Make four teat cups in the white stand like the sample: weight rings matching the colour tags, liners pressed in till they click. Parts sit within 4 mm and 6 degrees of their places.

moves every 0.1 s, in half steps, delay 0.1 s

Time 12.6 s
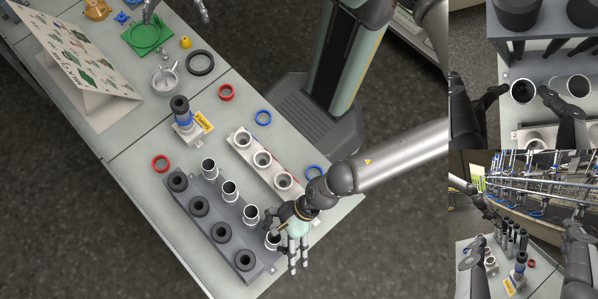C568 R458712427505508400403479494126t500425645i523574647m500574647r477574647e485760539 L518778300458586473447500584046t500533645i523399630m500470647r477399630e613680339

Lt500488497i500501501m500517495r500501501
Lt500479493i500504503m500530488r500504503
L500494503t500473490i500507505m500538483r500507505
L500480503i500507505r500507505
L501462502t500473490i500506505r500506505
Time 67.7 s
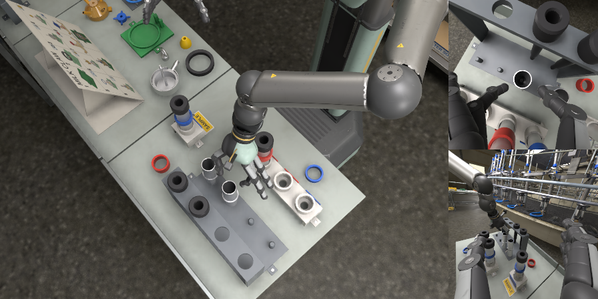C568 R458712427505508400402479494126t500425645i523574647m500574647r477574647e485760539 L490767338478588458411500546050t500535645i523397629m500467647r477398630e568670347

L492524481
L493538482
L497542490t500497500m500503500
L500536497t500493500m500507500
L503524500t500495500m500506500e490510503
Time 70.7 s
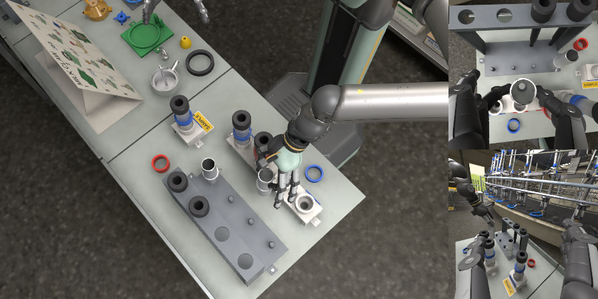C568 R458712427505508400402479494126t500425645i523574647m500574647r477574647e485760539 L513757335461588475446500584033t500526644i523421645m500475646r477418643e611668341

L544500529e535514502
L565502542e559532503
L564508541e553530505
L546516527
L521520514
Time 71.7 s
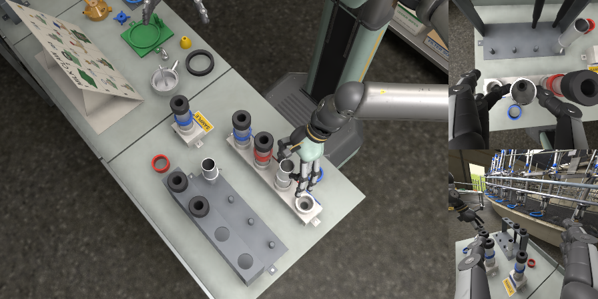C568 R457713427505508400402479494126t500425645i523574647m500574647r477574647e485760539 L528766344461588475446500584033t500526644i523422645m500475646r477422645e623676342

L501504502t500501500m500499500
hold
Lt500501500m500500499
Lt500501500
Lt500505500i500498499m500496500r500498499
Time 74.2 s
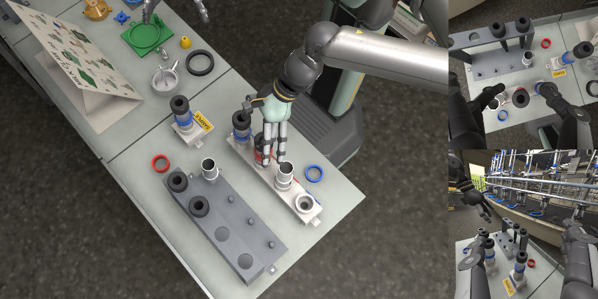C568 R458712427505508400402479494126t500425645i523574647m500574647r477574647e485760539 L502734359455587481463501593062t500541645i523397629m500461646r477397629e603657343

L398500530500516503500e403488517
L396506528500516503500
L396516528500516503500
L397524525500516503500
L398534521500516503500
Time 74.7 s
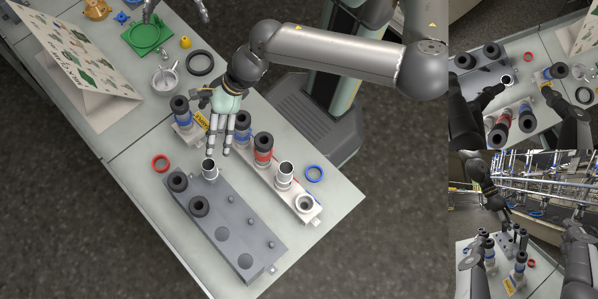C568 R458712427504508400402479494126t500425645i523574647m500574647r477574647e485760539 L473736367452587488477500597062t500541645i523397629m500461646r477397629e577655348

L403540517500516503500
L409552515498516504500
L415562510498516504500
L426574504500514503500
L432582499501514504500
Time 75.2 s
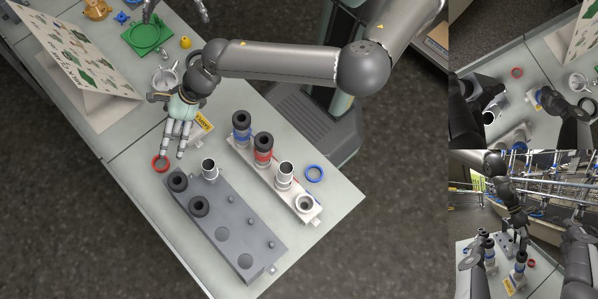C568 R457712427504508400402479494126t500425645i523574647m500574647r477574647e485760539 L446750371449586496492501600062t500541645i523397629m500461646r477397629e554664356

L444590492501514504500
L457598486500514503500
L474604480500512503500
L485608476500510503500
L497606471500510503500
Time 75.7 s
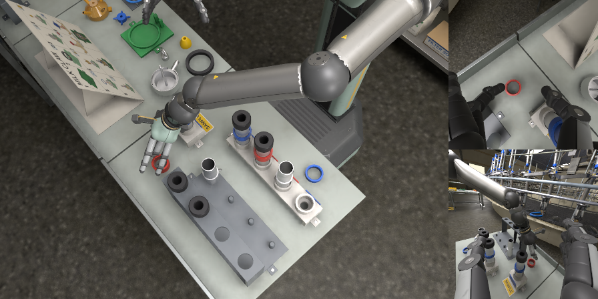C568 R457712428505508400402479494126t500425645i523574647m500574647r477574647e485760539 L433776369448585503505500600062t500541645i523397629m500461646r477397629e541682363

L506598472500510503500
L509574477
L510548484498502501500
L506520492498502501500
hold
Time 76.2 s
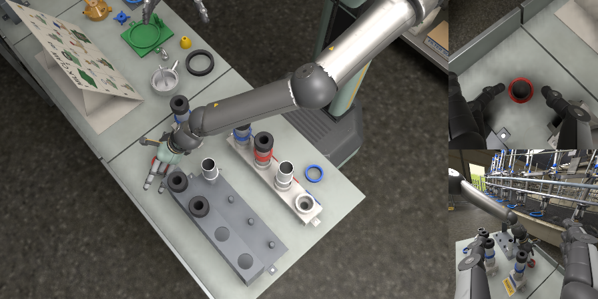C568 R457712427505508400402479494126t500425645i523574647m500574647r477574647e485760539 L433796363448585506511500599062t500541645i523397629m500461646r477397629e538698367

hold
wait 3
L504496499
hold
hold
L504498499
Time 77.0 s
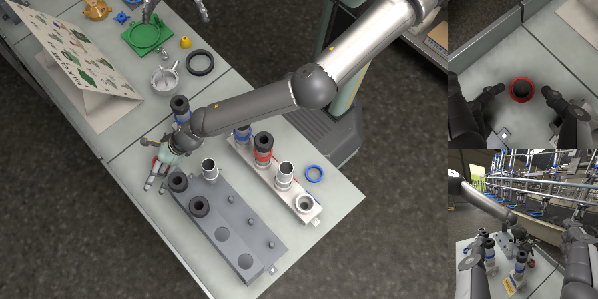C568 R457712427505508400402479494126t500425645i523574647m500574647r477574647e485760539 L433796363447585506512500599062t500541645i523397629m500461646r477397629e538699367

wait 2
L504518499
L504536499t500498500m500502500
L504544499t500495500m500505500
L504540499t500491500m500509500
L504524499t500499500m500502500
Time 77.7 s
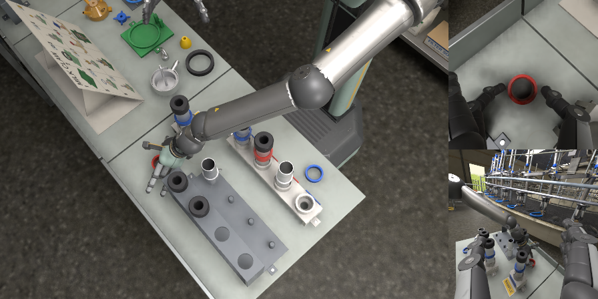C568 R457712427505508400402479494126t500425645i523574647m500574647r477574647e485760539 L433803363448585506512500599060t500540645i523397629m500462647r477397629e537704369

Lt500492499i500503502m500513498r500503502
Lt500482496i500506505m500527492r500506505
Lt500471491i500506505m500541483r500506505
L504496502t500470490i500506505m500541482r500506505
L503482500t500469489i500506505m500543481r500506505
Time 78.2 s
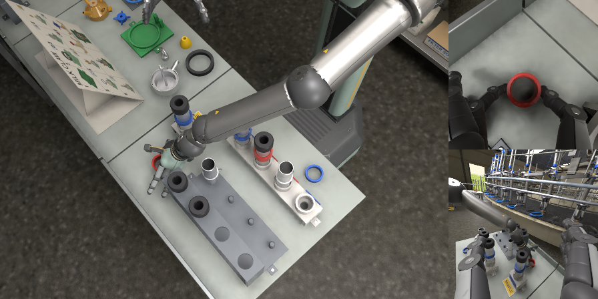C568 R457712427505508400402479494126t500425645i523574647m500574647r477574647e485760539 L433806363447585506512500599047t500534645i523402633m500469646r477402633e537706371

L501460502500498500500i500507505r500507505
L499430508500496500500t500470490i500507504r500507504
L498404517500494500500i500507504r500507504
L501390523500490500500i500507504r500507504
L504390527500488500500i500507504m500542482r500507504
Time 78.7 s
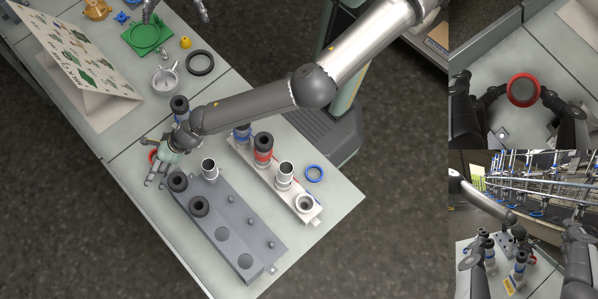C568 R457712427505508400402479494126t500425645i523574647m500574647r477574647e485760539 L433793364447585504509500600046t500533644i523412640m500469646r477412640e539696366

L512390527500488500500i500507504r500507504
L521392522500488500500t500471491i500506503r500507503
L537394514500486500500
L552400504500486500500
L567410494501486502500
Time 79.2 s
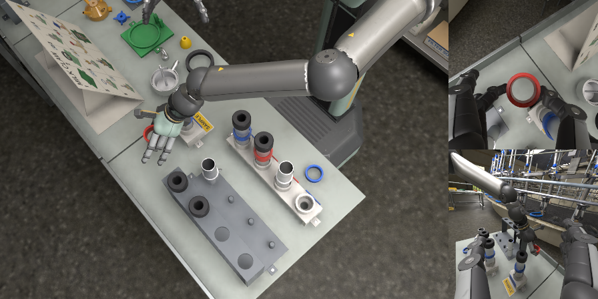C568 R457713428505508400402479494126t500425645i523574647m500574647r477574647e485760539 L437765370447585497497501600046t500533644i523420644m500469646r477422645e545676360

L578420485502484499500
L589434476502484499500
L594446470500484500500
L599460466500484500500
L602470463502484499500
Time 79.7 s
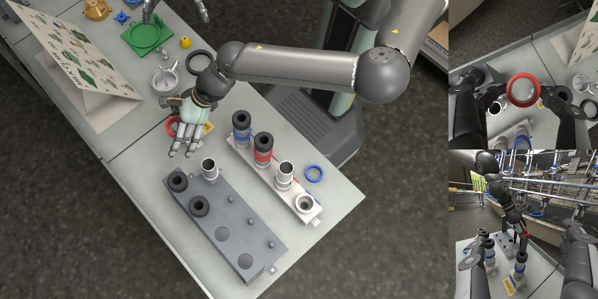C568 R457712427505508400402479494126t500425645i523574647m500574647r477574647e485760539 L455746367447584491484501599046t500533644i523421645m500469646r477423645e564662350

L606482462502484499500
L608490461500484500500
L606502462502484499500e590500481
L605508464500486497500
L603516465499486498500
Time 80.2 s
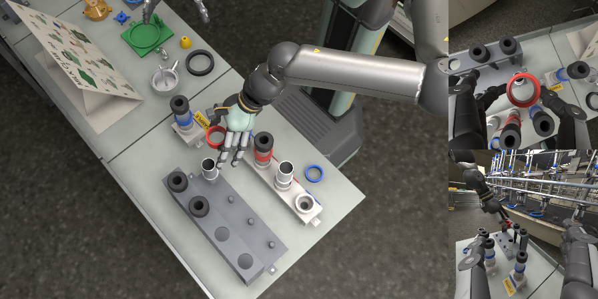C568 R458712427505508400402479494126t500425645i523574647m500574647r477574647e485760539 L483741357449584483469500595046t500533644i523421645m500469646r477423645e590660343

L603522468500486500500
L602532470500486500500
L599538473500488500500
L592544479500490500500
L585548484502490499500
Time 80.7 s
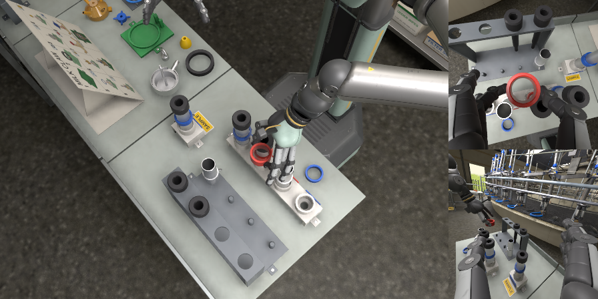C568 R458712427505508400402479494126t500425645i523574647m500574647r477574647e485760539 L511747347452584477457500590046t500533644i523421645m500469646r477423645e616669341

L564538489
L540524495499496498500
L518510500
hold
L500498503
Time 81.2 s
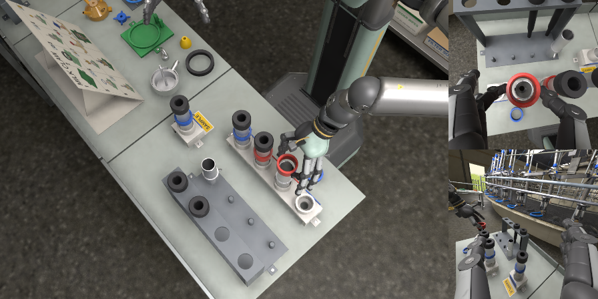C568 R458712427505508400403479494126t500425645i523574647m500574647r477574647e485760539 L528758343454585474451500587046t500533644i523421645m500469646r477423645e631677344

hold
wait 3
L500496503
L498498504
hold
hold
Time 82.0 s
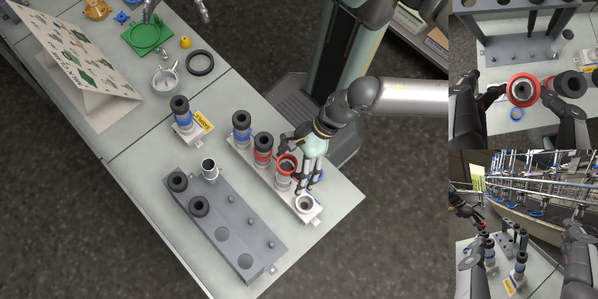C568 R458712427505508400403479494126t500425645i523574647m500574647r477574647e485760539 L528758344454585474451500587046t500533644i523421645m500469646r477423645e630677344

hold
L502508506e497494500
L502518509
L502520506
L503520503
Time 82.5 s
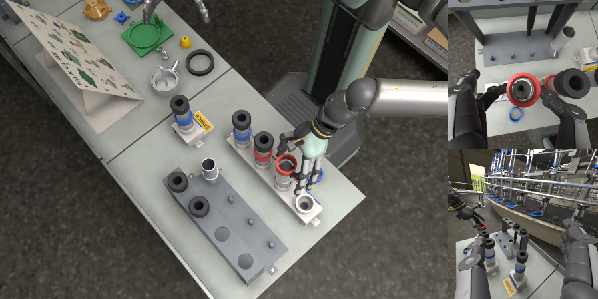C568 R458712427505508400402479494126t500425645i523574647m500574647r477574647e485760539 L527761345454585474451500587046t500533644i523421645m500469646r477423645e629676343

L503524503
L503536503
L501552502e493532495
L501564502
L503554503
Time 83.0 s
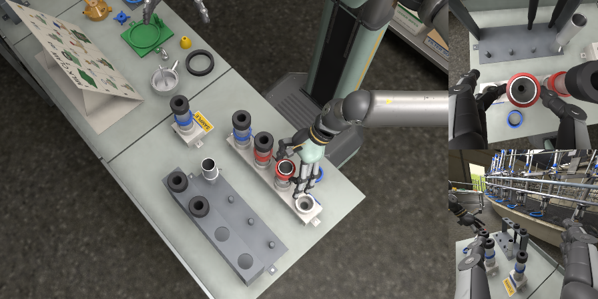C568 R458712427505508400403479494126t500425645i523574647m500574647r477574647e485760539 L527772344454585474451500587046t500533644i523421645m500469646r477423645e628681343

L501536502t500478494i500501500m500533489
L501518502t500493499m500512498
L503508503t500501500i500499500m500501500
Li500499500m500499500
Lt500501500
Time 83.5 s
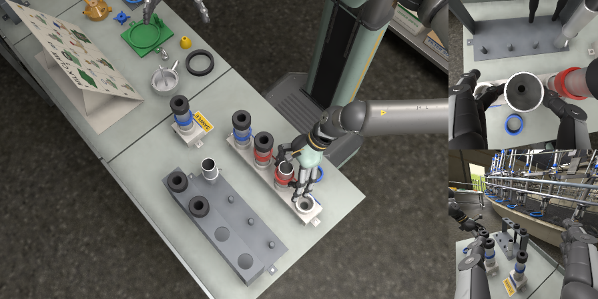C568 R458712427505508400403479494126t500425645i523574647m500574647r477574647e485760539 L527779345454584473451501587050t500534644i523421645m500467646r477423645e627685342

Lt500501500
Lt500503500i500499499m500498500r500498499
Lt500507500i500491495m500494500r500491496
Lt500507500i500486492m500494500r500487493
Lt500504500i500484490m500496500r500483490
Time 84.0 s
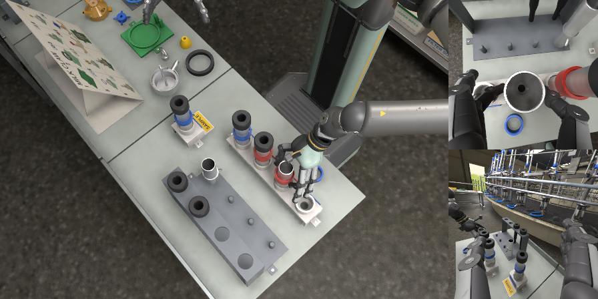C568 R458712427505508400402479494126t500425645i523574647m500574647r477574647e485760539 L528780345454585474451500587058t500538644i523417642m500463646r477418643e627685342

Li500486490r500484490
L500488503i500490492r500488491
L501474502i500493495r500493494
L501454502i500496497
L501436502r500498498
